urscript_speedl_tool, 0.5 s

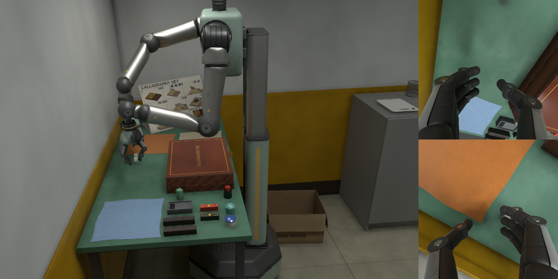R -421 768 1667, 3 99 16, 60 11 -79, 51, tips 0 -38 145, 23 30 147, 0 31 147, -23 30 147. L -368 739 1400, 0 100 0, 93 0 37, 31, tips 0 25 145, 23 -24 147, 0 -24 146, -23 -24 147. Base. Camera 858, -2 42 91, 100 4 0

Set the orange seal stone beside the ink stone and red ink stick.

speedl(in_tool([0.039, -0.078, 0.007, 0.16, 0.12, -0.57]), a=5) # right
rq_move(186) # right
set_thumb([0.000, 0.011, 0.000]) # right
set_index([0.000, -0.004, 0.000]) # right
set_middle([0.000, -0.004, 0.000]) # right
set_ring([0.000, -0.004, 0.000]) # right
speedl(in_tool([0.078, 0.010, 0.005, 0.00, -0.01, 0.12]), a=5) # left
rq_move(191) # left
set_thumb([0.000, 0.000, 0.000]) # left
set_index([0.000, 0.000, 0.000]) # left
set_middle([0.000, 0.000, 0.000]) # left
set_ring([0.000, 0.000, 0.000]) # left
set_base([0.000, 0.000, 0.000])
